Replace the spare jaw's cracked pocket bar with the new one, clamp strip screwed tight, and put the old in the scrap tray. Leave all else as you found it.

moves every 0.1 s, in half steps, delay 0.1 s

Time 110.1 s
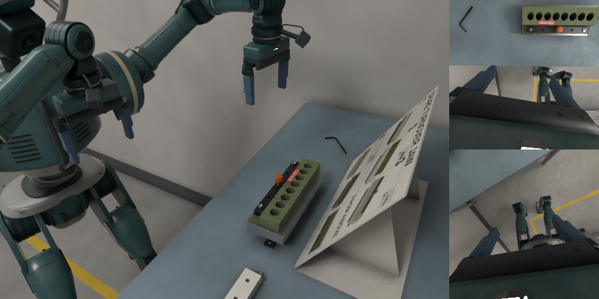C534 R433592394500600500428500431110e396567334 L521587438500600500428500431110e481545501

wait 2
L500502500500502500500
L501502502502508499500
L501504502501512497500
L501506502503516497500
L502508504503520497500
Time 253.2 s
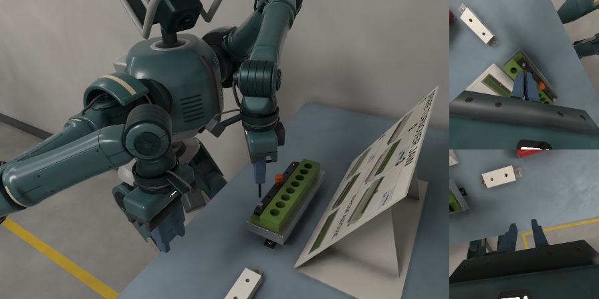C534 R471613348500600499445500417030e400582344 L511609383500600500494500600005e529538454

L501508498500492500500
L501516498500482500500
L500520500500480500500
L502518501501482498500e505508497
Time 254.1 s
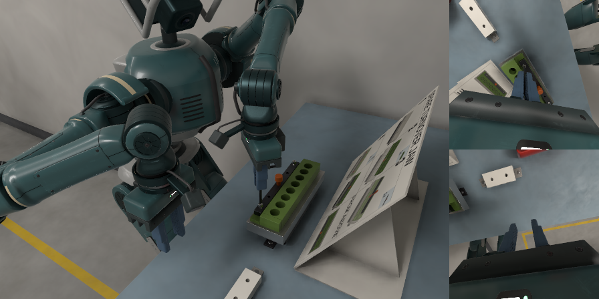C534 R471613348500600499445500417030e400582344 L511613383500600500479500598005e530540453

L499516502499508502500
L500512500499546502500
L500504500500588503500
R500500500 L500504500502610501500
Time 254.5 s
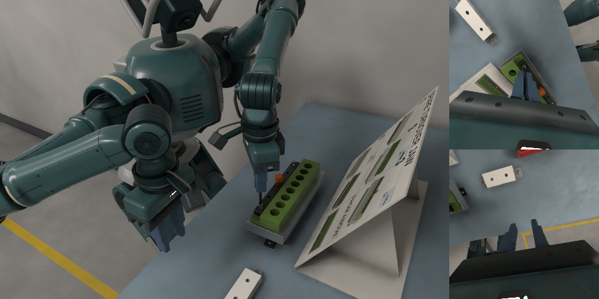C534 R471613348500600499445500417030e399582344 L511615383500600500513500599005e533542452

L498504499500614503500
L498504499500614503500
L498504499500614503500
L498504499500614503500
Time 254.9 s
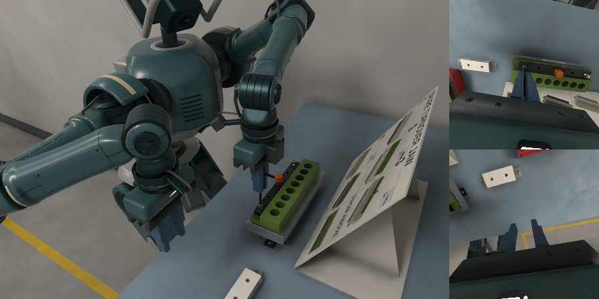C534 R471613348500600499445500417030e399582344 L511615383501600500583499556005e538548452

L498504499500614503500
L498504499499614504500
L498504499500614506500e514520499
L498504499500614503500
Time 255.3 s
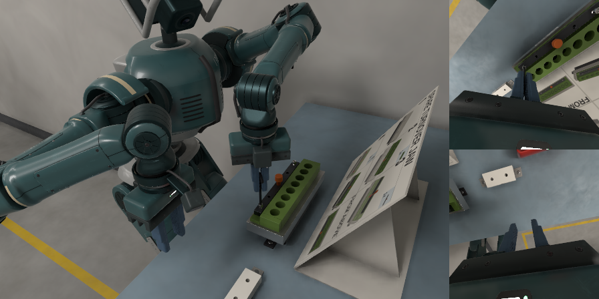C534 R471613348500600499445499417030e399582344 L511615383500600500599500485005e541553451

L498504499500614503500
L498504499500614503500
L498502499500614503500
L498502499500614503500
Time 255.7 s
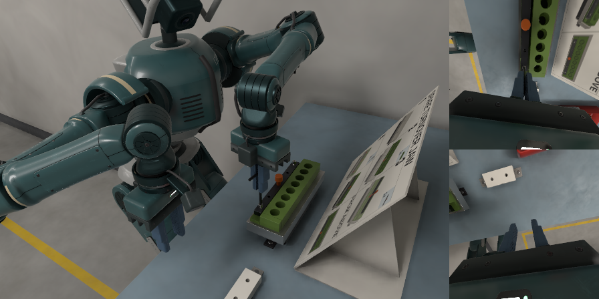C534 R471613348500600499445500417030e399582344 L511615383501600500554500416005e543557450

L498504499502614504500
L498504499502614504500
L497504500502614504500
L497502500500614503500
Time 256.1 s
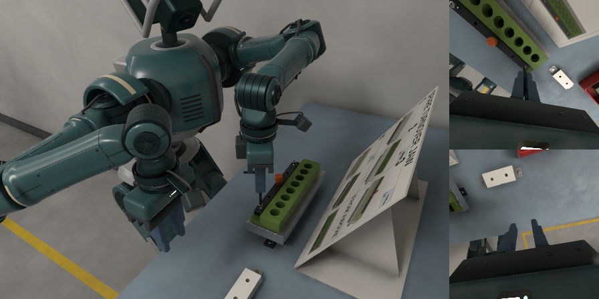C534 R471613348500600499445500417030e399582344 L511615383501600500473500404005e545562450

L497502500500606503500
L497496500502568504500
L498488499500518503500
L497488500499458502500e494482500
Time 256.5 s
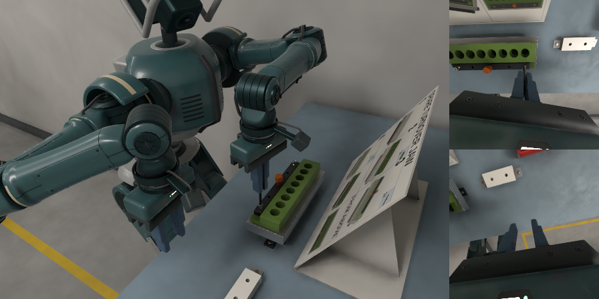C534 R471613348500600500445500417030e399582344 L511614383501600500423501436005e545564449

L497492500500412500500
L501498498501392498500
L501500498500386497500
L500500500498386499500
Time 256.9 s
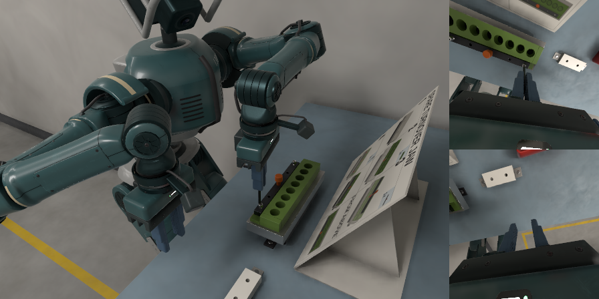C534 R471613348500600500445500417030e400582344 L511613383500600500488500401005e544560450

L500500503498388499500
L502500501500388497500
L501500498500388497500
L498500499498388499500e489476504
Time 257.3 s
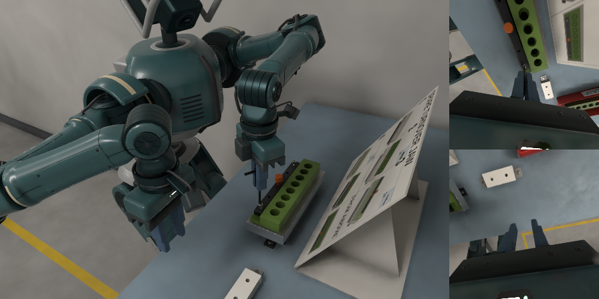C534 R471613348500600499445500417030e400582344 L511613383500600500566500425005e543556451

L500500500498388499500
L502500501501386498500
L500500500501388498500
L500500500500388497500
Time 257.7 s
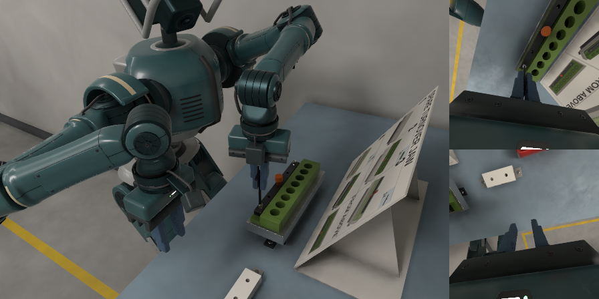C534 R471613348500600499445500417030e400582344 L511613383500600500599500490005e540551451

L500500500500388497500
L500498500500388497500e480470504
L500498500500386497500
L500500500498386499500
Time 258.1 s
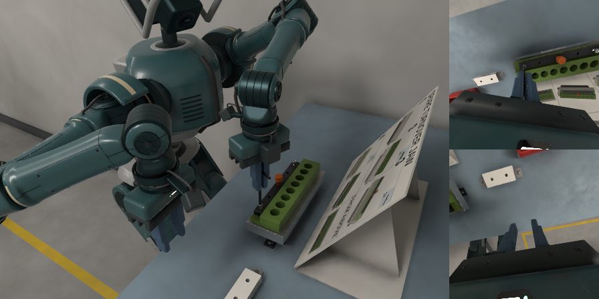C534 R471613348500600500445500417030e399582344 L511613383500600500566500575005e536545452

L500500500498388499500
L500500500501388498500
L499500502501396498500
L500500500498434499500
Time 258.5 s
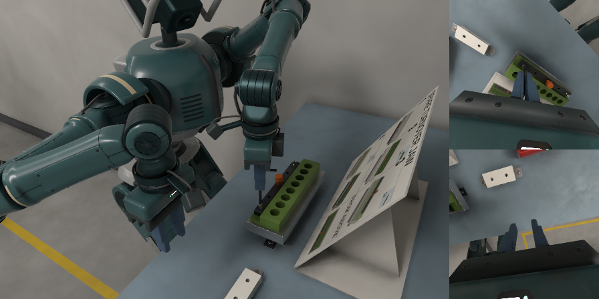C534 R471613348500600500445500417030e399582344 L511613383500600500489500599005e531541453

hold
hold
hold
L500506500
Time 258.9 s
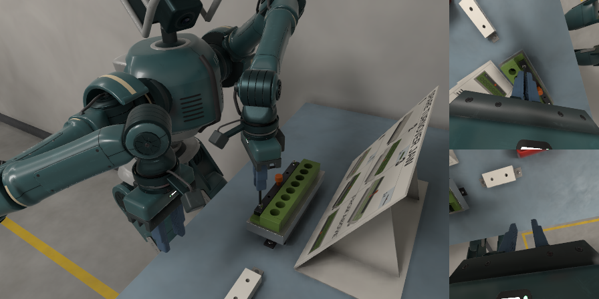C534 R471613348500600500445500417030e399582344 L511613383500600499479501598005e531540453

L502512501500508500500
L502510501502546501500
L500504500502588501500e515518497
L500502500502610501500
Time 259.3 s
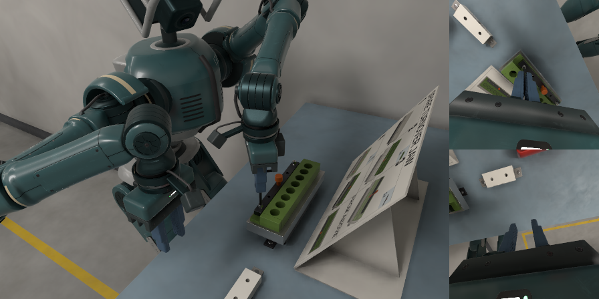C534 R471613348500600499445500417030e399582344 L511615383500600500513500599005e533542452

L500502500500614503500
L500500500500614503500
L500500500500614503500
L500500500500612503500
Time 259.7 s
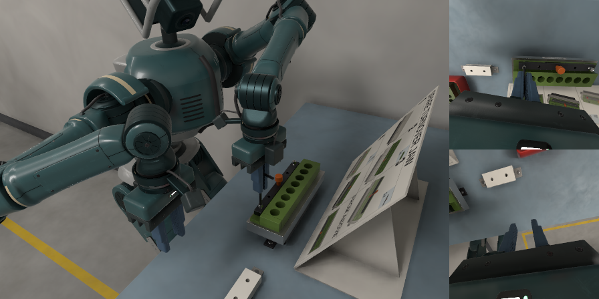C534 R471613348500600499445500417030e400582344 L511615383500600500583499556005e538548452

L500502500500612503500
L500502500500614503500
L498502499500612503500
L498500499500612503500e510518498
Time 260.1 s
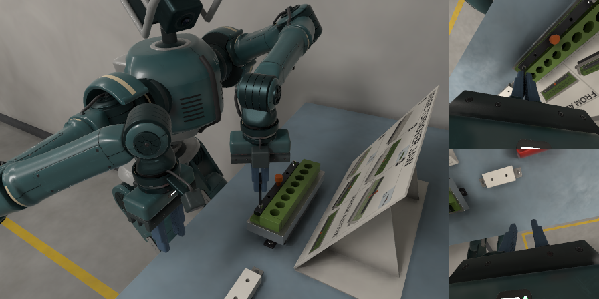C534 R471613348500600499445500417030e400582344 L511615383501600500593500464005e541554451

L498500499500612503500
L498500499500612503500
L498500499500614503500
L498500499499612504500
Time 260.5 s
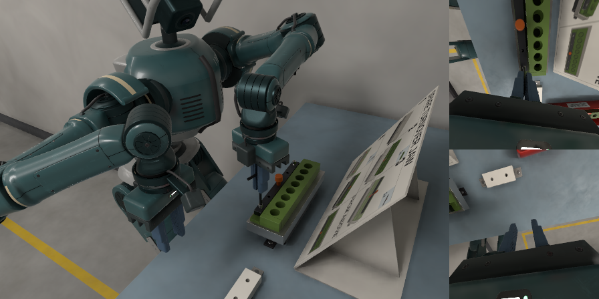C534 R471613348500600499445500417030e400582344 L511615383501600500545500411005e543558450

L498500499499614504500
L498500499500612503500
L498500499500612503500
L497500500500614503500e504512498
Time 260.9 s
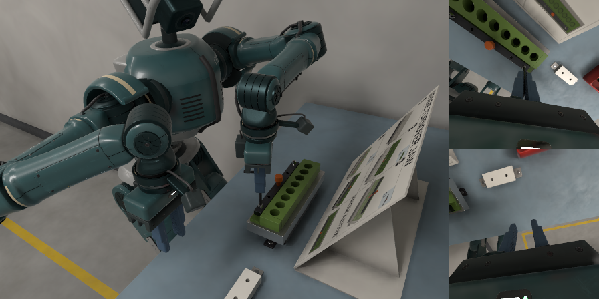C534 R471613348500600499445500417030e400582344 L511615383501600500463500407005e545562450

L497500500500606503500
L497494500500566503500
L498486499502516501500
L498488499500456500500
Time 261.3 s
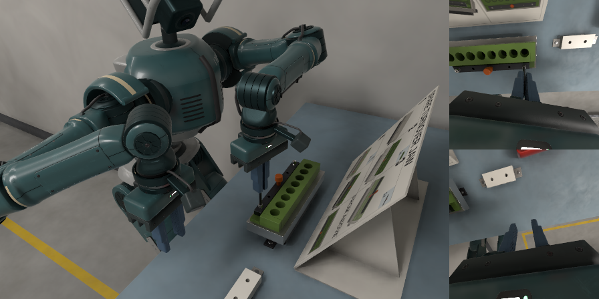C534 R471613348500600499445500417030e400582344 L511613383500600500427500432005e545563450

L500496500498410499500
L502500501498392499500
L502500501501388498500
L500500500501386498500e492478504
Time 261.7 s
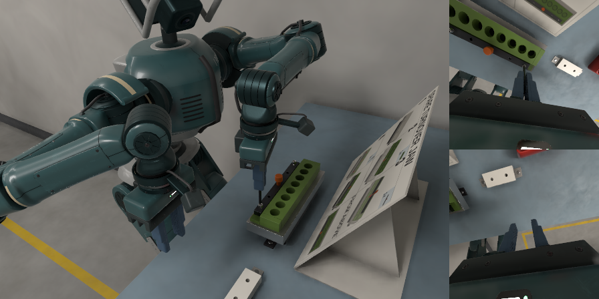C534 R471613348500600499445500417030e400582344 L511613383500600500498500400005e544560450

L500500500498388499500
L500498500498388499500
L500500500500388497500
L500500500500386497500
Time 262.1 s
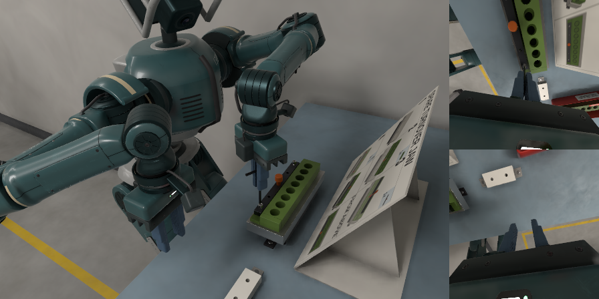C534 R471613348500600499445500417030e399582344 L511613383500600500566500425005e543556451

L500500500498386499500
L502500501500386500500e488474505
L500498500501388498500
L500498500500388497500
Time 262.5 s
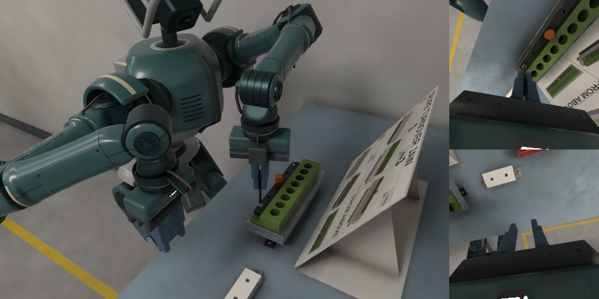C534 R471613348500600500445500417030e399582344 L511613383500600500599500511005e540550452

L500500500500388497500
L500500500500388497500
L500500500500386497500
L500500500498386499500
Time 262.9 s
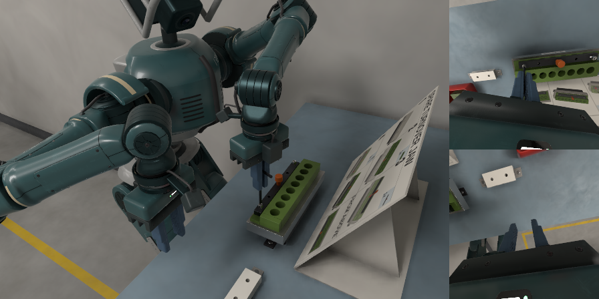C534 R471613348500600500445500417030e400582344 L511613383500600500566500575005e536545452

L500500500498388499500
L500500500501386498500
L500500500501394498500e469474503
L500498500500434500500
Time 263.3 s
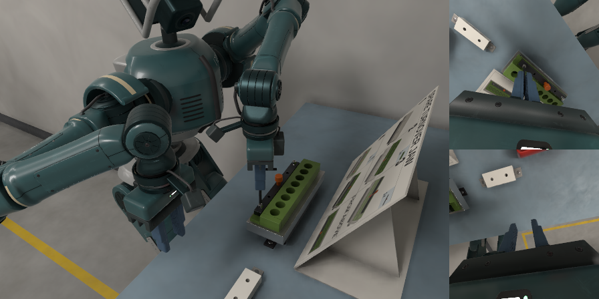C534 R471613348500600500445500417030e400582344 L511613383500600500489500599005e531540453

hold
L502500501500496500500
hold
L500500500
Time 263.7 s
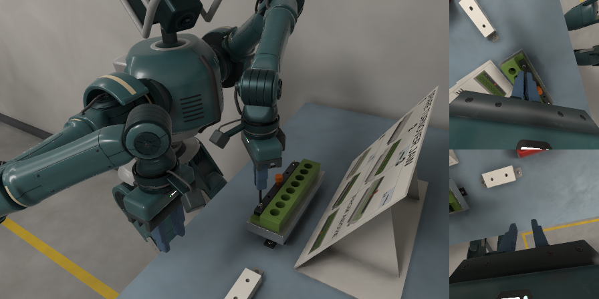C534 R471613348500600499445500417030e400582344 L511613383500600500479500598005e530539453

L500502500
L498510499
L498516499500510500500
L500512500500548500500
L500504500500590503500
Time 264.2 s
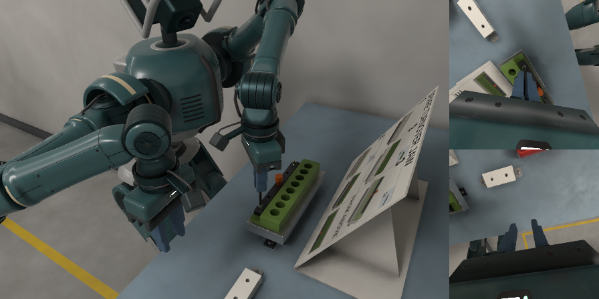C534 R471613348500600499445500417030e400582344 L511615383500600500486500599005e531541452

L500502500500608503500
L500502500500614503500
L500502500500614503500
L500502500500614503500
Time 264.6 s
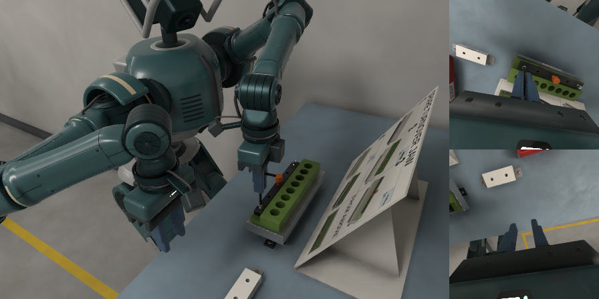C534 R471613348500600499445500417030e399582344 L511615383500600500561500579005e537547452

L498502499500614503500
L498502499500612503500
L498502499499614504500e514520499
L498502499499614504500
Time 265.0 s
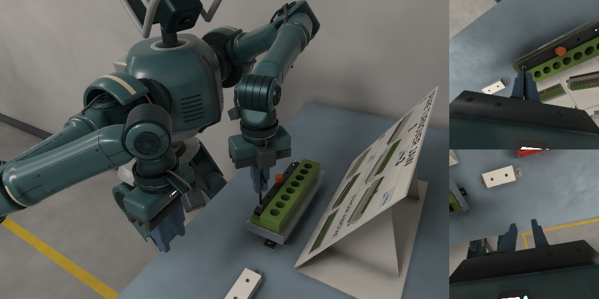C534 R471613348500600499445499417030e400582344 L511615383500600500600500496005e540552451

L498502499500614503500
L498502499500614503500
L498502499499616504500
L498502499499614504500
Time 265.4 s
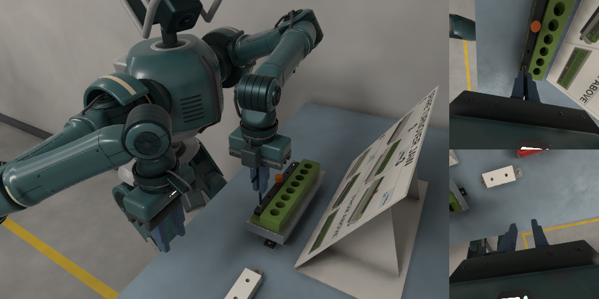C534 R471613348500600499445500417030e400582344 L511615383501600500563500422005e543557451

L498502499500614503500
L498502499500614503500
L498502499502614504500
L498502499502614504500e504512498
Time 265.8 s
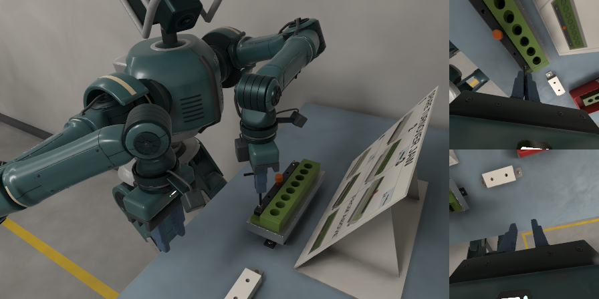C534 R471613348500600499445500417030e400582344 L511615383501600500484500401005e544561450

L498502499500614503500
L497500500500604503500
L498494499500566503500
L498488499500518503500
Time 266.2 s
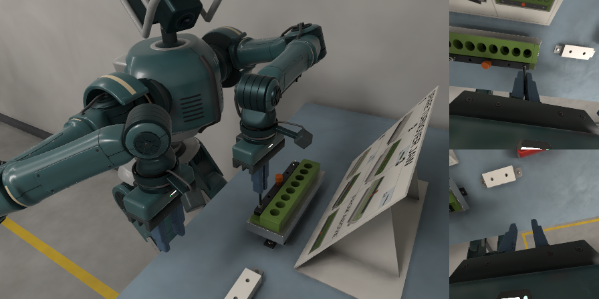C534 R471613348500600500445500417030e400582344 L511615383501600500424501436005e545563449

L498488499499458502500
L500496500498410499500
L502500501500390497500
L502500501500388497500
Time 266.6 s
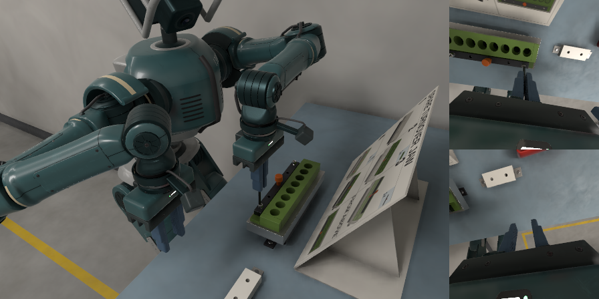C534 R471613348500600500445500417030e399582344 L511613383500600500458500409005e544561450

L500500500498388499500
L500500500500388500500
L500498500500388500500
L500500500500386497500e489474504
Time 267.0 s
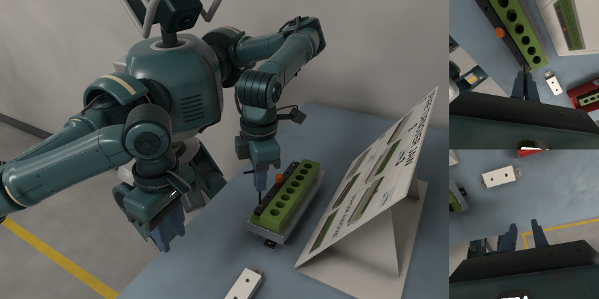C534 R471613348500600499445500417030e400582344 L511613383499600500539500408005e543557451

L500500500500386497500
L500500500500388497500
L500500500498388499500
L500498500500386497500
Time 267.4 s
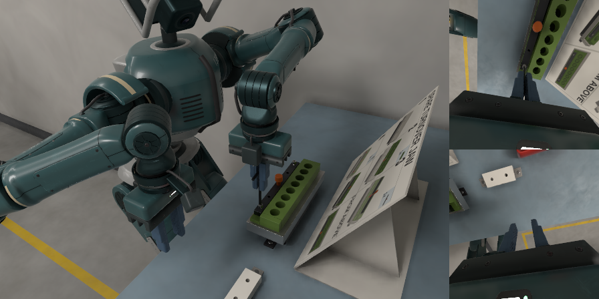C534 R471613348500600500445500417030e399582344 L511613383500600500595500469005e541552451

L500498500501388498500
L500500500500388500500e480472504
L500500500498388499500
L502500501500388497500
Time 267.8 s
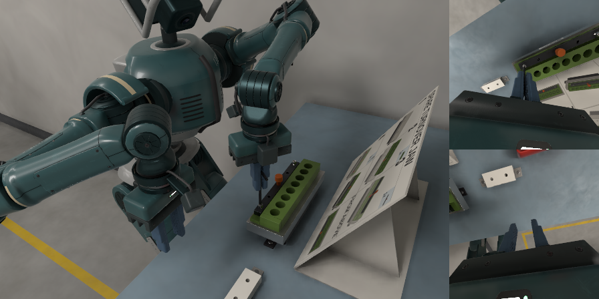C534 R471613348500600500445499417030e400582344 L511613383500600500580500559005e537547452

L502500501500386497500
L500500500501388498500
L498500499501388498500
L500500500500394497500
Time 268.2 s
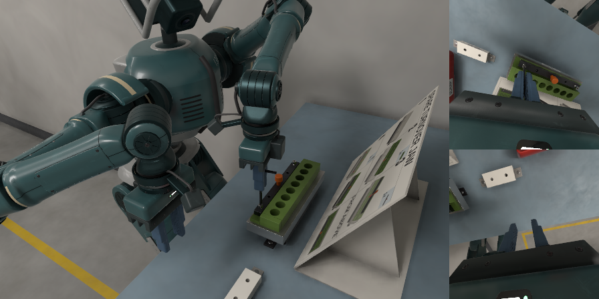C534 R471613348500600499445500417030e400582344 L511613383500600500508500600005e532542452

L500498500498434499500
L499500502500476500500
L500500500
hold
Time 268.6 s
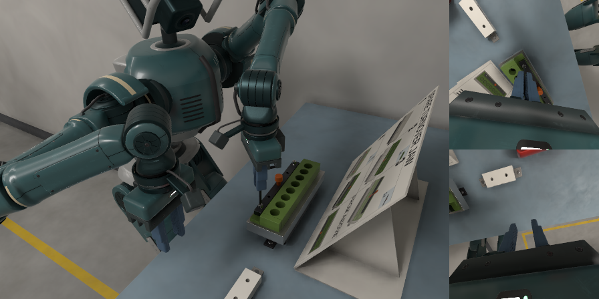C534 R471613348500600499445500417030e400582344 L511613383500600500479500598005e530540453

L500500500
L500508500
L500514500500508500500
L500510500500548500500
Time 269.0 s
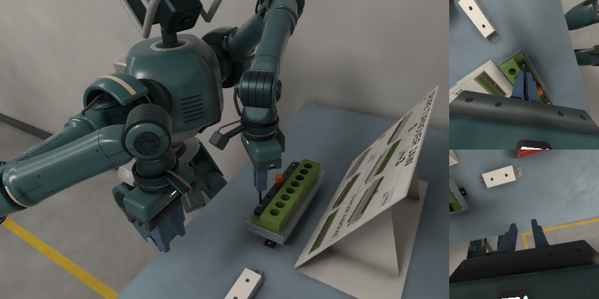C534 R471613348500600499445500417030e400582344 L511614383500600500480500598005e531541452

L500504500500590503500
L500502500500608503500
L500502500500612503500
L500502500500614503500
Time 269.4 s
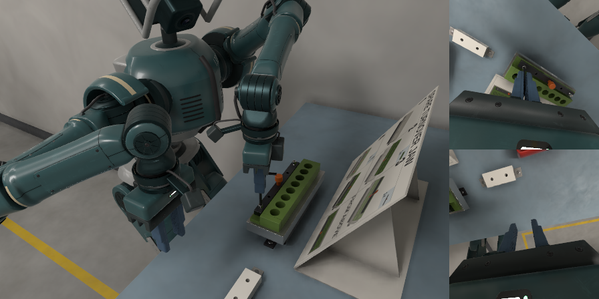C534 R471613348500600499445500417030e400582344 L511615383500600500544500590005e536546452

L500502500500612503500e520520498
L500502500500612503500
L500502500500612503500
L498502499500612503500
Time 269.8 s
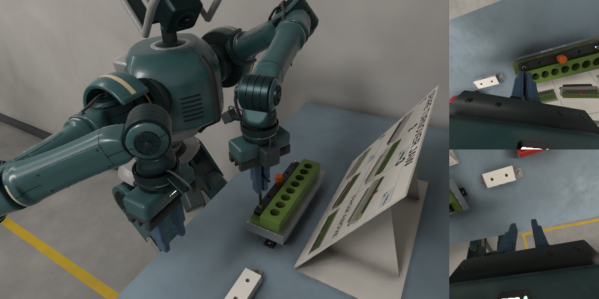C534 R471613348500600499445500417030e399582344 L511615383501600500596499527005e540550451

L498502499500614503500
L498502499500614503500
L498502499499614504500
L498502499499612504500
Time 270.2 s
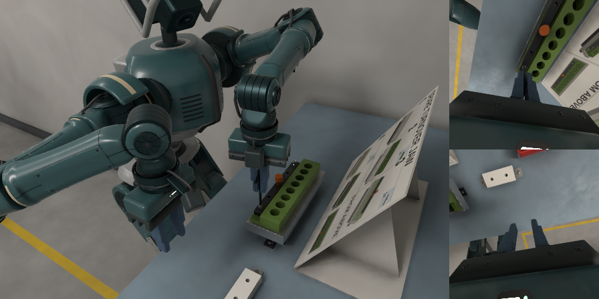C534 R471613348500600499445500417030e399582344 L511615383501600500584499445005e543556451

L498502499500612503500e507518498
L498502499500612503500
L498502499500614503500
L498502499502612504500
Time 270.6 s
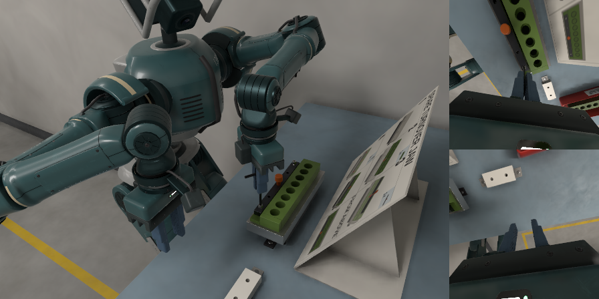C534 R471613348500600499445499417030e400582344 L511615383501600500515500401005e544560450

L498502499502612504500
L498502499500612503500
L498500499500606503500
L498494499500568503500
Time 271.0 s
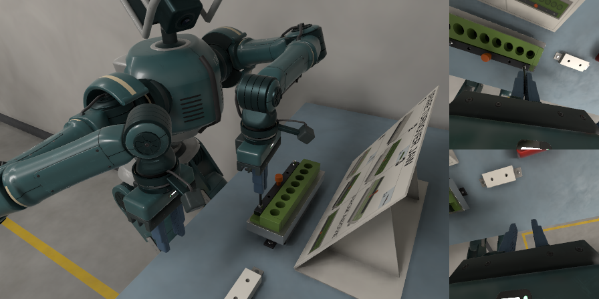C534 R471613348500600499445500417030e400582344 L511615383501600500429501429005e545564449

L498488499499516502500
L498488499500456500500e496482505
L500494500500410500500
L500500500498392499500
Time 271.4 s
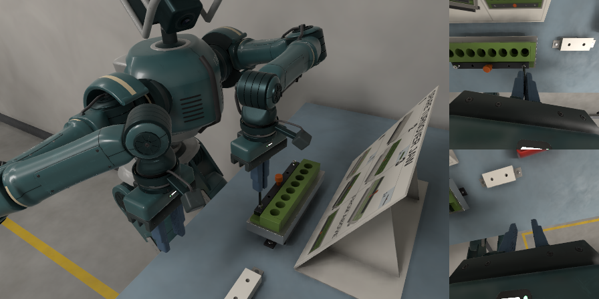C534 R471613348500600499445500417030e400582344 L511613382500600500449500414005e545562450

L502500501500388497500
L500500500500388497500
L500500500500388497500
L500500500498388499500
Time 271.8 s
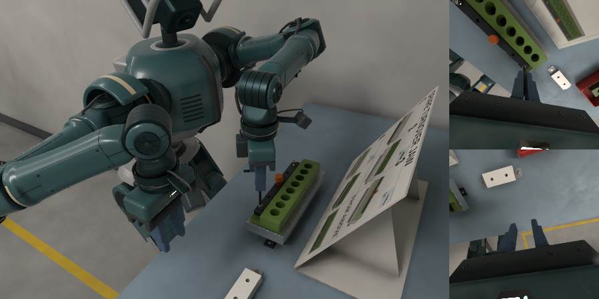C534 R471613348500600500445500417030e400582344 L511613383500600500519500402005e543558450

L500500500498386499500e490476505
L500498500500388500500
L500498500501388498500
L500500500500388497500
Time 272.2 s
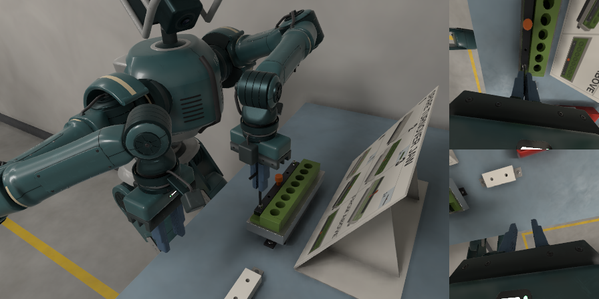C534 R471613348500600500445500417030e400582344 L511613383500600500586500449005e541554451

L500500500500386497500
L499500502498388499500
L502500501500388497500
L502500501500386497500e479470503
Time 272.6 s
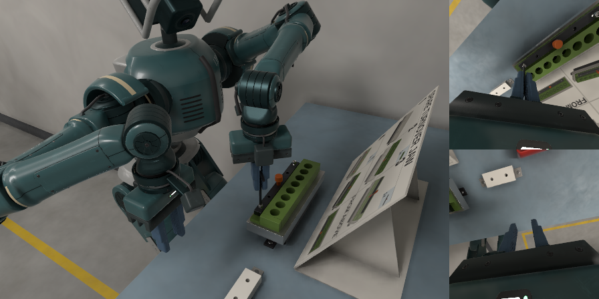C534 R471613348500600499445500417030e400582344 L511613383500600500595500531005e539549452

L500500500500388500500
L500500500500388500500
L500500500500388497500
L500498500500388497500
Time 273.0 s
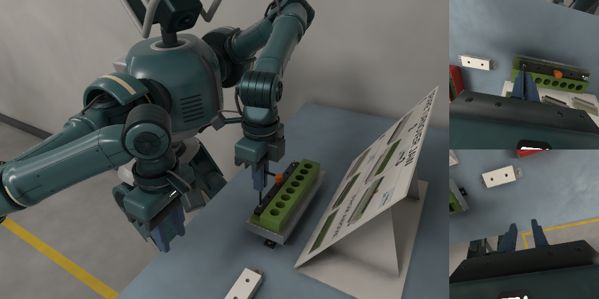C534 R471613348500600499445500417030e400582344 L511614383500600500539500592005e534543453

L500498500501396498500
L500500500500434500500
L500500500500476500500
hold
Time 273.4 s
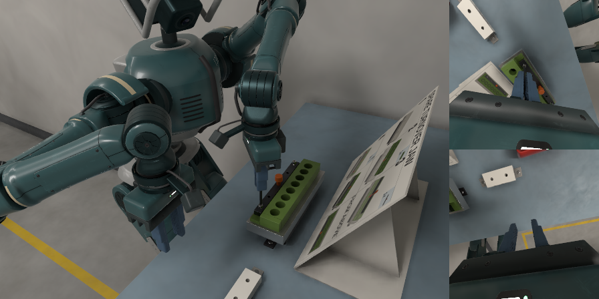C534 R471613348500600500445500417030e400582344 L511613383500600500479500598005e531540453

hold
L500508500
L500514500500508500500
L500512500500546500500
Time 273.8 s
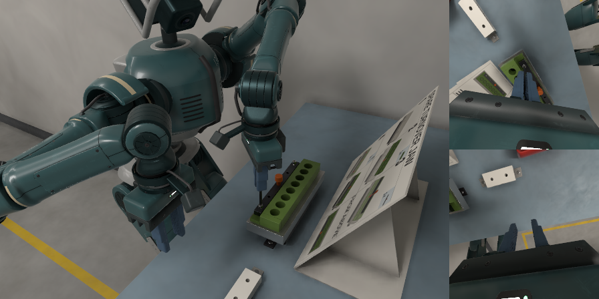C534 R471613348500600499445500417030e400582344 L511615383500600500481500598005e531541452

L500506500500590500500
L500502500499610502500e521520497
L500502500500614503500
L500502500500612503500
